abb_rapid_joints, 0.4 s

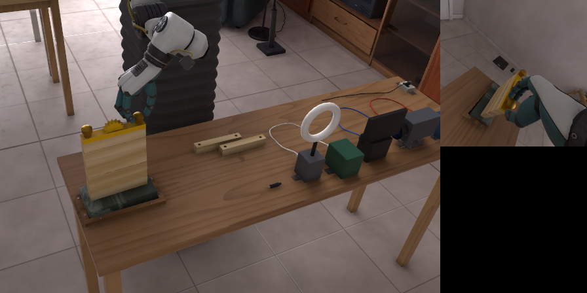R joints 44 -1 65 -38 -102 74, 576 -325 270, 0 1 -100, 11 -99 -1, 28, tips 15 25 124, 24 67 125, 6 67 125, -10 43 56, -22 42 51. Torso joints 445. Base. Camera 1500 -618 968, -67 39 -63, 44 89 8
MoveAbsJ [44.4,-1.0,64.7,-38.1,-101.7,73.8], vmax, fine, tool0;
g_MoveTo 27.7;
Set_thumb [15.2,24.6,124.1];
Set_index [24.4,67.3,125.2];
Set_middle [6.4,67.2,124.9];
Set_ring [-10.1,43.3,55.6];
Set_little [-21.9,41.5,50.8];
Set_torso [444.5];
Set_base [0.0,0.0,0.0];

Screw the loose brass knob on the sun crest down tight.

MoveAbsJ [32.9,6.8,88.5,-11.3,-88.6,26.1], vmax, fine, tool0;
g_MoveTo 28.8;
Set_thumb [15.3,24.8,124.0];
Set_index [23.4,68.6,125.3];
Set_middle [6.4,68.3,124.9];
Set_ring [-10.1,40.6,62.2];
Set_little [-21.1,39.7,57.2];
Set_base [0.1,0.0,0.0];
